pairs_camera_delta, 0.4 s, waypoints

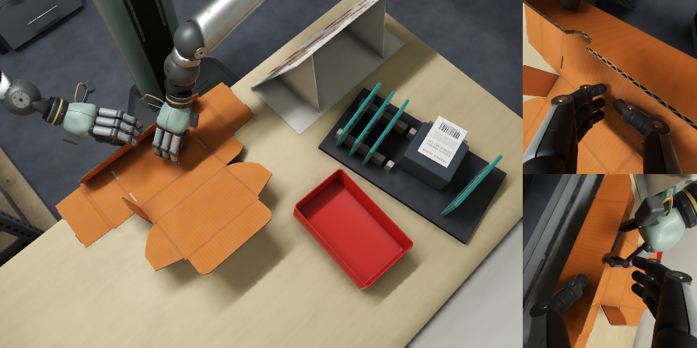R -321 -87 1026, 79 32 53, 60 -19 -78, 66, tips 0 -43 145, 23 40 147, 0 40 147, -23 40 147. L -222 -55 1082, -21 76 62, 36 -53 77, 11, tips 0 14 144, 23 -15 147, 0 -15 147, -23 -15 147. Base. Camera 1838, -1 -35 -94

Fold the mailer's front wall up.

R: position x=-6 y=+1 z=-1 rotation rx=-0.5 ry=+1.7 rz=-0.6 grip=-8 thumb thumb_x=+0 thumb_y=+8 thumb_z=+0 index index_x=+0 index_y=+0 index_z=+0 middle middle_x=+0 middle_y=+0 middle_z=+0 ring ring_x=+0 ring_y=+0 ring_z=+0 | L: position x=-2 y=-1 z=+9 rotation rx=+0.5 ry=+0.3 rz=+0.1 grip=+23 thumb thumb_x=+0 thumb_y=+22 thumb_z=+6 index index_x=+0 index_y=+0 index_z=+0 middle middle_x=+0 middle_y=+0 middle_z=+0 ring ring_x=+0 ring_y=+0 ring_z=+0 | base forward=+0 left=+0 turn_left=+0.0
